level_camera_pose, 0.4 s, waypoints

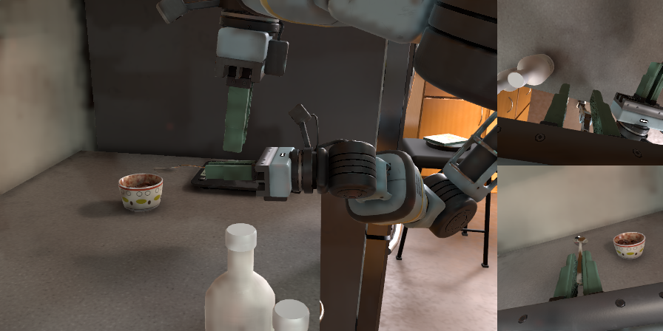R -48 232 678, -98 7 17, 18 3 98, 8. L -13 136 519, -11 99 1, 11 0 99, 30. Camera 363, 1 31 95, 100 -2 0
R488558419402507517518503598008 L497534380489599501511500599030

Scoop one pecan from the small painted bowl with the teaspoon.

R472557426409535522525503597000 L499529366485599501511501599030
